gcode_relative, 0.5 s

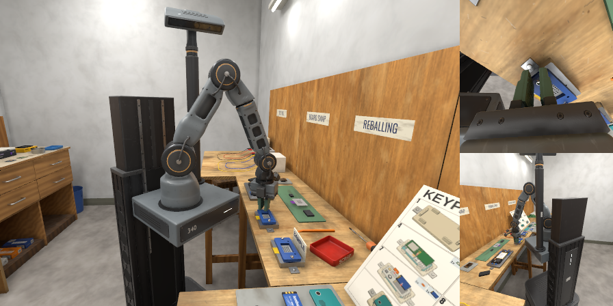R 255 256 38, 2 2 -100, 97 23 2, 13. Base. Camera 678 -438 434, -64 73 -22, 75 66 1

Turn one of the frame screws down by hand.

G91 G1 X10.8 Y14.1 Z0.2 A0.0 B0.0 C0.0 S12.0
